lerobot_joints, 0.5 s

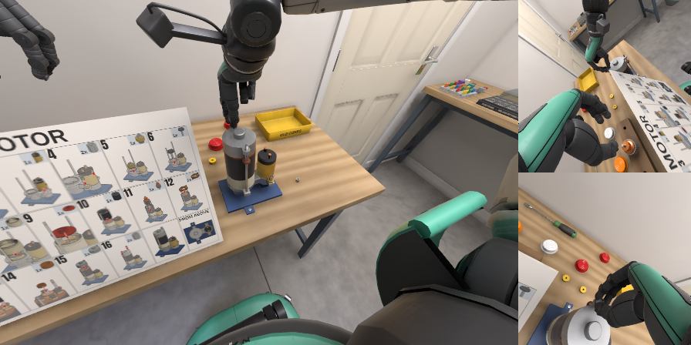R joints 145 46 -117 123 85 -74 81, 465 -122 215, -1 0 -100, 99 -11 -1, 1, tips 16 39 124, 24 55 125, 6 54 124, -10 41 57, -22 41 52. L joints 103 43 -57 79 116 -100 -41, 495 163 327, 1 0 -100, -1 100 0, 36, tips 15 -21 124, 24 -73 125, 6 -72 125, -10 -40 66, -22 -39 59. Torso joints 233. Base. Camera 136 -33 422, 60 -30 -74, -39 -92 5
{"right_j1.pos": 144.8, "right_j2.pos": 46.4, "right_j3.pos": -117.1, "right_j4.pos": 123.1, "right_j5.pos": 84.7, "right_j6.pos": -73.7, "right_j7.pos": 80.7, "right_grip.pos": 1, "right_thumb_x.pos": 16.1, "right_thumb_y.pos": 38.6, "right_thumb_z.pos": 123.9, "right_index_x.pos": 23.6, "right_index_y.pos": 54.8, "right_index_z.pos": 124.8, "right_middle_x.pos": 6.1, "right_middle_y.pos": 54.0, "right_middle_z.pos": 124.4, "right_ring_x.pos": -9.6, "right_ring_y.pos": 41.4, "right_ring_z.pos": 57.1, "right_little_x.pos": -21.5, "right_little_y.pos": 41.0, "right_little_z.pos": 51.8, "left_j1.pos": 103.2, "left_j2.pos": 42.8, "left_j3.pos": -57.1, "left_j4.pos": 79.4, "left_j5.pos": 115.6, "left_j6.pos": -100.5, "left_j7.pos": -40.7, "left_grip.pos": 38, "left_thumb_x.pos": 15.2, "left_thumb_y.pos": -21.1, "left_thumb_z.pos": 124.0, "left_index_x.pos": 23.8, "left_index_y.pos": -72.6, "left_index_z.pos": 125.1, "left_middle_x.pos": 5.8, "left_middle_y.pos": -72.3, "left_middle_z.pos": 125.3, "left_ring_x.pos": -9.9, "left_ring_y.pos": -39.7, "left_ring_z.pos": 65.7, "left_little_x.pos": -21.7, "left_little_y.pos": -38.6, "left_little_z.pos": 59.5, "t1.pos": 233.1, "forward.pos": 0.0, "left.pos": 0.0, "turn_left.pos": 0.0}

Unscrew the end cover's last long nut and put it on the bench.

{"right_j1.pos": 129.6, "right_j2.pos": 59.5, "right_j3.pos": -105.6, "right_j4.pos": 113.4, "right_j5.pos": 110.5, "right_j6.pos": -58.2, "right_j7.pos": -2.3, "right_grip.pos": 0, "right_thumb_x.pos": 14.8, "right_thumb_y.pos": 48.0, "right_thumb_z.pos": 120.5, "right_index_x.pos": 22.6, "right_index_y.pos": 50.7, "right_index_z.pos": 123.4, "right_middle_x.pos": 6.0, "right_middle_y.pos": 51.2, "right_middle_z.pos": 123.1, "right_ring_x.pos": -10.3, "right_ring_y.pos": 43.0, "right_ring_z.pos": 55.7, "right_little_x.pos": -21.2, "right_little_y.pos": 40.9, "right_little_z.pos": 52.0, "left_j1.pos": 103.3, "left_j2.pos": 42.7, "left_j3.pos": -57.1, "left_j4.pos": 79.2, "left_j5.pos": 115.6, "left_j6.pos": -100.5, "left_j7.pos": -40.8, "left_grip.pos": 38, "left_thumb_x.pos": 15.2, "left_thumb_y.pos": -20.5, "left_thumb_z.pos": 124.4, "left_index_x.pos": 23.8, "left_index_y.pos": -72.1, "left_index_z.pos": 125.2, "left_middle_x.pos": 5.8, "left_middle_y.pos": -72.5, "left_middle_z.pos": 125.4, "left_ring_x.pos": -10.0, "left_ring_y.pos": -39.8, "left_ring_z.pos": 65.9, "left_little_x.pos": -21.3, "left_little_y.pos": -38.8, "left_little_z.pos": 60.3, "t1.pos": 233.1, "forward.pos": -0.1, "left.pos": -0.1, "turn_left.pos": 0.0}
